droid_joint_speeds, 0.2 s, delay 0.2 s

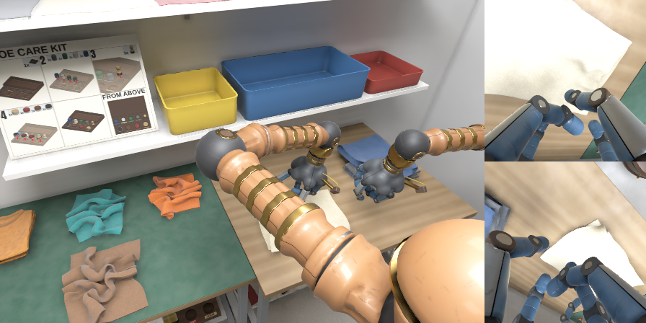R joints 50 79 -97 133 60 -90 -4, 570 -147 164, 29 0 -96, 6 100 2, 40, tips 0 -47 179, -21 0 142, 0 13 179, -48 0 179. L joints 21 91 -107 97 82 -81 48, 681 48 116, 9 18 -98, -88 48 1, 40, tips 0 12 179, -21 0 142, 0 -48 179, -72 0 179. Torso joints 344. Base. Camera 25 507 920, 72 -27 -64, -35 -94 1

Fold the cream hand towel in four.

[0.08, -0.11, -0.21, 0.15, -0.42, 0.03, 0.20, 0.79, 0.000, 0.000, 0.000, 0.000, 0.000, 0.000, 0.000, 0.000, 0.000, 0.000, 0.000, 0.000, -0.13, -0.03, 0.03, -0.20, -0.04, 0.06, -0.64, 0.80, 0.000, 0.000, 0.000, 0.000, 0.000, 0.000, 0.000, 0.000, 0.000, 0.000, 0.000, 0.000, 0.000, 0.000, 0.000, 0.00]
